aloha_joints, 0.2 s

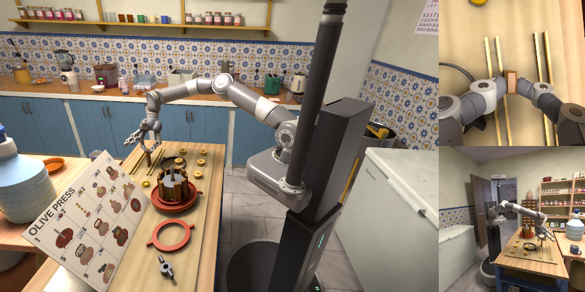R joints -4 69 41 52 -39 82 -34, 697 359 129, -19 36 -91, 79 61 7, 6, tips 0 -17 175, 30 118 162, 0 13 178, -30 118 162. Torso joints 808. Base. Camera -356 738 758, 66 -56 -49, -63 -77 3
[-0.066, 1.207, 0.722, 0.900, -0.678, 1.427, -0.589, 0.04, 0.000, -0.017, 0.175, 0.030, 0.118, 0.162, 0.000, 0.013, 0.178, -0.030, 0.118, 0.162, 0.808, 0.000, 0.000, 0.000]

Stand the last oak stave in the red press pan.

[-0.066, 1.159, 0.729, 0.926, -0.683, 1.475, -0.631, 0.00, 0.000, -0.002, 0.169, 0.030, 0.110, 0.168, 0.000, -0.009, 0.167, -0.030, 0.110, 0.168, 0.808, 0.000, 0.000, 0.000]
